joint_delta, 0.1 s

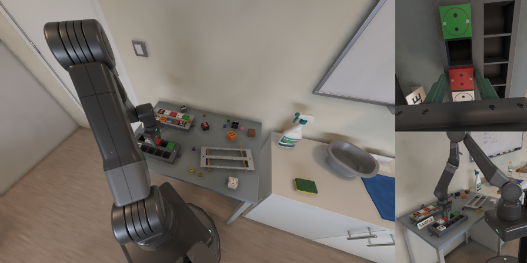R joints 23 47 102 0 31 -52, 423 -230 48, 0 0 -100, -48 88 0, 52. Torso joints 480. Base. Head -43 50. Camera -112 -54 737, 47 -44 -76, -69 -73 0

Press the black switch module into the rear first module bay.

R500492500500508500500 B500500500
